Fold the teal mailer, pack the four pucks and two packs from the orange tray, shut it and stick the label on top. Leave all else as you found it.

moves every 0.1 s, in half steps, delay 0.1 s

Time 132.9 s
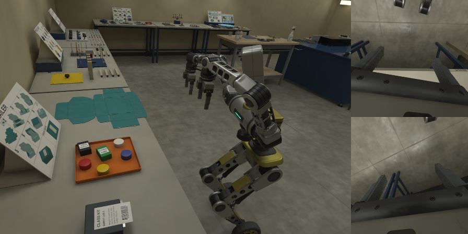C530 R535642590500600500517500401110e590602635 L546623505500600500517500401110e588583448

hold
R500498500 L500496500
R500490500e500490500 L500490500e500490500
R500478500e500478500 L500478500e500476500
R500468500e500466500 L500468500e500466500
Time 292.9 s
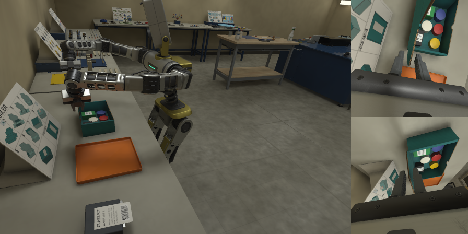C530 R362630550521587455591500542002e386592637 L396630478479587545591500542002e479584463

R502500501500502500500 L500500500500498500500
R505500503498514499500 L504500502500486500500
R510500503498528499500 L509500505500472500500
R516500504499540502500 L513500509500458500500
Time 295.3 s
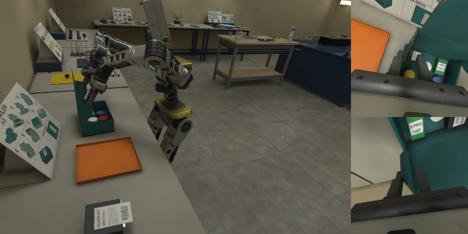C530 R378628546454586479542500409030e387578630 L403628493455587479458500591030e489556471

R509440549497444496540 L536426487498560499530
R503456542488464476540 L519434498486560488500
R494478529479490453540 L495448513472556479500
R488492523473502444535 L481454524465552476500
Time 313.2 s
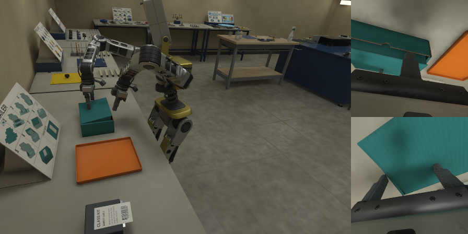C530 R389654537500600503516503401105e387581605 L425649517468594486541500409000e479560474

R493518501 L461506471
R495518502 L486502488
hold
hold
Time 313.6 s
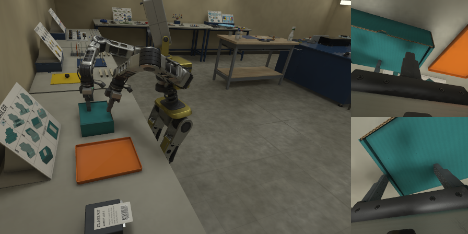C530 R388656537499600505518506402105e387582604 L421649513469594486541500409000e478562473

hold
R496490503 L496504489503502495500
R499476506504500502460 L494508477506502488500
R511478519498492504460 L495508470508502484500
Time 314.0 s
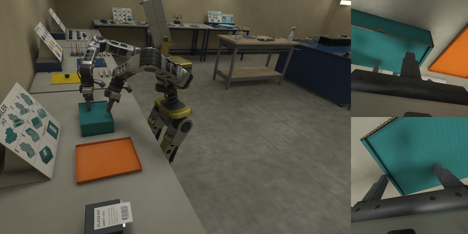C530 R388654538499600506518507402096e387581604 L420650510473596488541500409000e479564471

R522490536496486504460e498480544 L497506471506502483500
R526498547493482505460e499482551 L497508471506502483500
R527500549493482505460 L497510471505502485500
R527500548493482505472 L495508470505502485500
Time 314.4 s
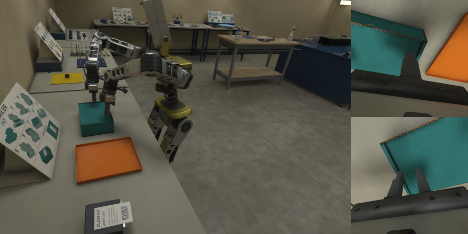C530 R394653547494600501530503405019e387577615 L419652504485599493539500408000e480568468

R525502544493482505500 L496508473507502486500
R515514528 L497518483505502491500
R506524510 L498526495
R502530501 L500528500
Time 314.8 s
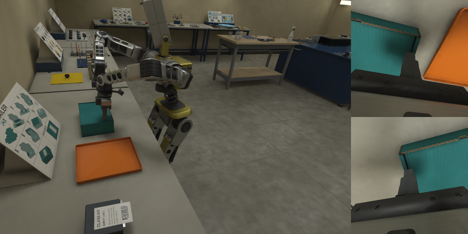C530 R397656553492600497538500407000e386578622 L419656500492600497538500407000e479572467

R500528500 L500528500
R500528500 L500528500
R499532502 L501530498
R499522502 L501520498e496502503
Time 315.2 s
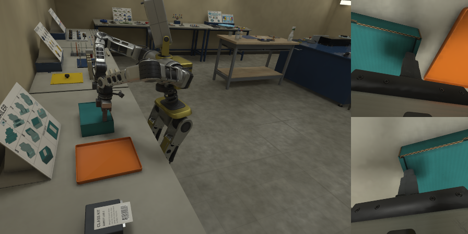C530 R397657553491599496538500407000e386579621 L418657500491599496538500407000e478573467

R499510502 L501508498
R499492502 L501492498
R499474502e505484507 L501472498
R498450499e508472511 L501442498
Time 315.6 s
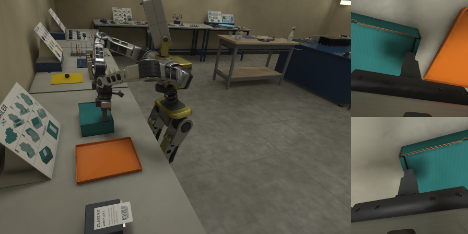C530 R397655553492600497538501407000e387578622 L418655500492600497538500407000e479571467

R496436503497496501500e510472521 L505428489499498502536
R486450515488484496500e509492554 L514444455501486507500
R477472527479470492500 L525468421502474514500
R472492533472458488500 L533486396502466519500
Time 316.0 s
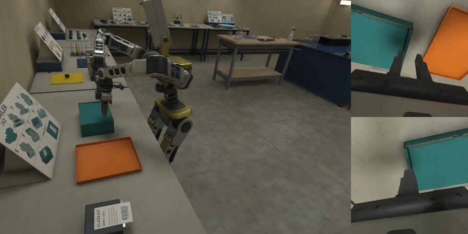C530 R394645556496599488548492413000e389577633 L422643491487599496547503412036e491567463

R469506536469450486500 L536496384503462521500
R467514539466448487500 L539500379503460520500e607544458
R466514541466448487500 L539500379501462521500e602554467
R466514541468450488500 L542500378501462521500e597558477
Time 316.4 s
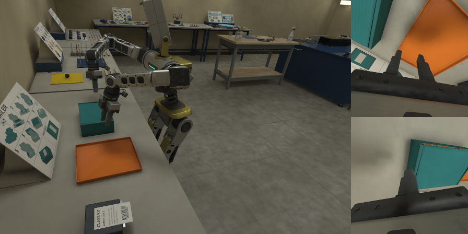C530 R387646565514593466574467442000e393589654 L430642465473596492569514429036e514576454

R469512536471456490500 L542502378501460521500
R481506520482472495500 L545500379501460521500
L549500381501462521500
R500500500 L554500384503460521500
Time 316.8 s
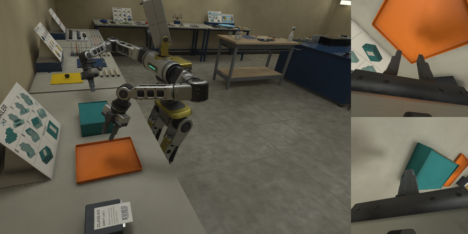C530 R383648570527586457583457464000e396593659 L440642438461591483584527452036e533586453

L555500387503460521500
L559500389501462521500
L563500389501462521500
L567500390501460521500
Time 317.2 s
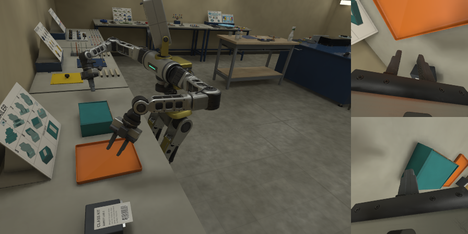C530 R383648570527587458583457464000e396593659 L453642414454584472588542478036e546594456

L569500394501460521500
L569498394501462521500
L569498396503462521500
L565500403502464519500
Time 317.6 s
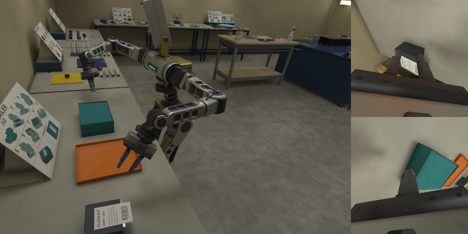C530 R383648570527587458583457464000e396593659 L468642390451577460583555505036e551598458

L559500415501468516500
L546498431500474513500
L533498447499480511500
L518500469499490506500
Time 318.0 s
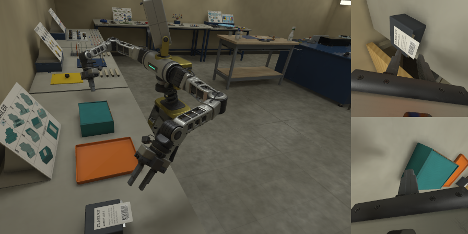C530 R383648570526587458583457464000e396593659 L479642375452572450574564521036e551598458

hold
L500500500
hold
hold
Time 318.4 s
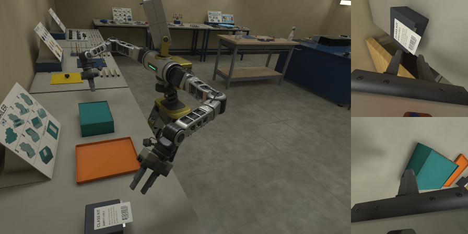C530 R383648570527587458583457464000e396593659 L480642374452572450573564522036e551598458

hold
L492526489500498500500
L483550476
L478558469
L475552469
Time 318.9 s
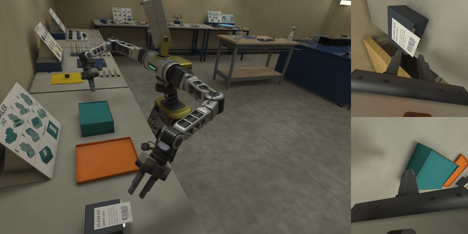C530 R383648570526587458583457464000e396593659 L477649370452572449573564522036e544597455

L479540476
L482528482
L489514490
hold
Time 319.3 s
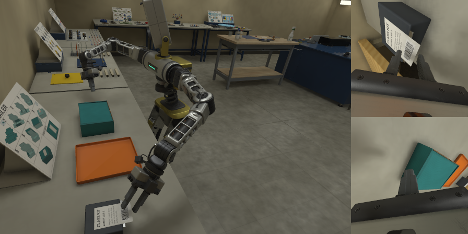C530 R383648570526587458583457464000e396593659 L473657365452572449573564522036e536598452

hold
L502500501500500500464
hold
hold
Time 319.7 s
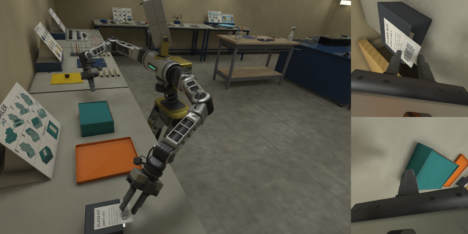C530 R383648570527587458583457464000e396593659 L473657365452572449573564522015e536598452

hold
L510530503
hold
hold
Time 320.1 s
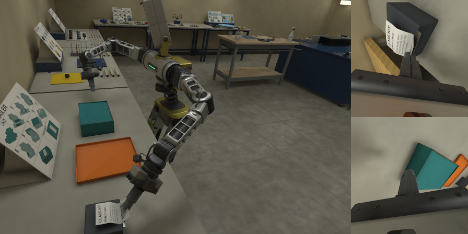C530 R383648570526587457583457464000e396593659 L472653365449569448570568521000e537598453

L502514501
L493498496
L485480495
L477460493
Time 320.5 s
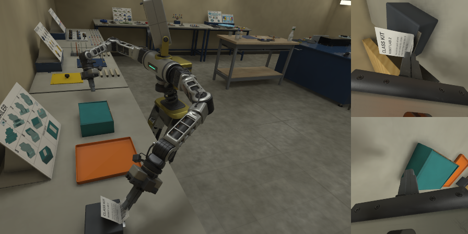C530 R383648570527587458583457464000e396593659 L471652365451571449572565522000e535597452

L474452494
L475452492501500498500
L475454492e472480497
L477454493e474478498
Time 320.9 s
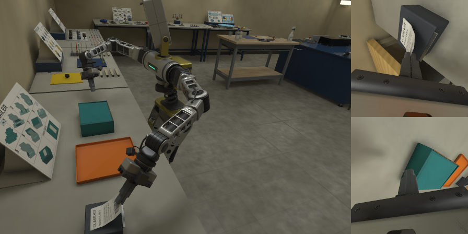C530 R383648570526587458583457464000e396593659 L465642363452572450573564523000e529594451

L479452494
L480452495
L487456495
L494464499
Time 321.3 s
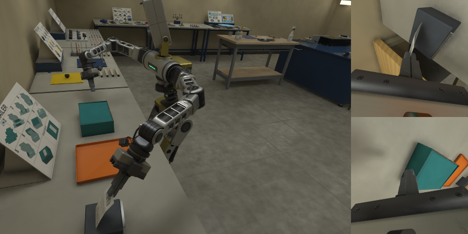C530 R383648570526587458583457464000e396593659 L461632362452572450573564522000e524590451

L498478499
hold
hold
hold
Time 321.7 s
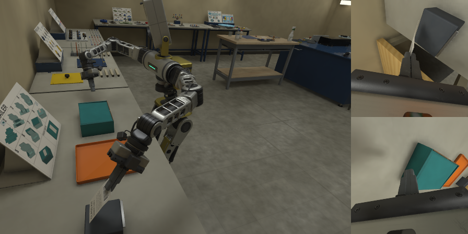C530 R383648570527587458583457464000e396593659 L460628361452572450573564523000e524589451

L487500534
L474500570
L466500597500498500500
L460502610
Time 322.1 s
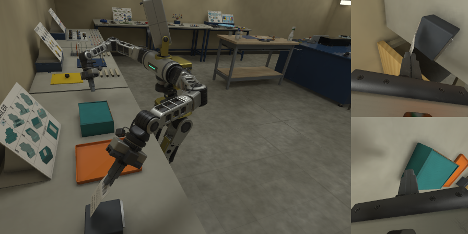C530 R383648570527587458583457464000e396593659 L457628371453572449573564523000e533588453

L456502617500498500500
L456500619
L457500620502498501500
L456502619
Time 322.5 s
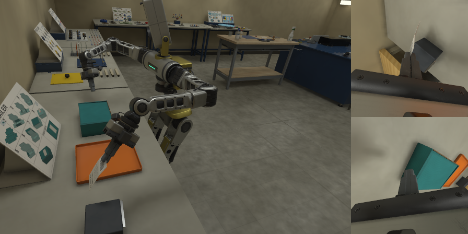C530 R383648570527587458583457464000e396593659 L447628397453572448573564523000e539589454

L456502617
L456502619501498498500
L456502619e458474494
L456500619500498500500e451466495
